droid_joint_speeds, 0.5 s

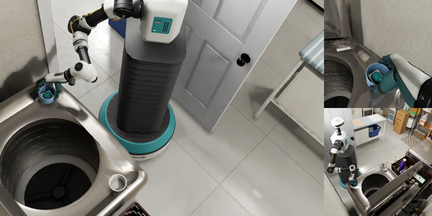R joints -19 41 119 -21 -97 125, 327 -517 81, 42 -33 -84, -25 -94 24, 69, tips 16 6 125, 21 90 125, 4 89 125, -12 85 122, -27 86 109. Torso joints 407. Camera 1256 -222 1641, -50 15 -86, 0 99 17

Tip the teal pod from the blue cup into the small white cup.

[0.14, -0.11, -0.03, -0.05, 0.14, -0.26, 0.44, -0.001, 0.002, -0.001, 0.000, 0.000, 0.000, -0.001, 0.003, 0.000, 0.000, 0.000, 0.000, 0.000, 0.000, 0.000, 0.000]
